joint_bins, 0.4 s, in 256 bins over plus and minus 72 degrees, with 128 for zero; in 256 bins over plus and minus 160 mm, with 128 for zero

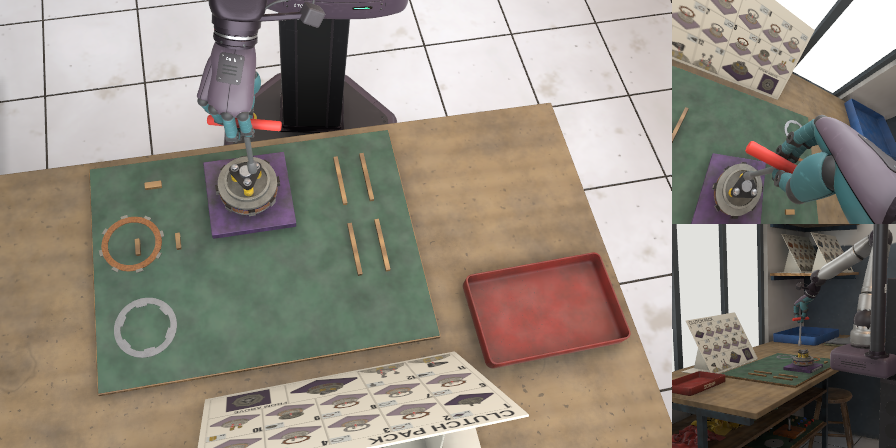R joints 85 18 77 115 -33 28 22, 487 -104 1080, -4 2 -100, 98 -19 -4, 0, tips 16 39 123, 23 54 124, 6 54 124, -10 43 56, -22 41 51. Torso joints 708. Base. Camera 1056 -9 1949, -42 4 -90, 0 100 4

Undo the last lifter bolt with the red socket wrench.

90 122 102 126 104 157 203 0 128 128 128 128 128 128 128 128 128 128 128 128 128 128 128 128 128 128 128
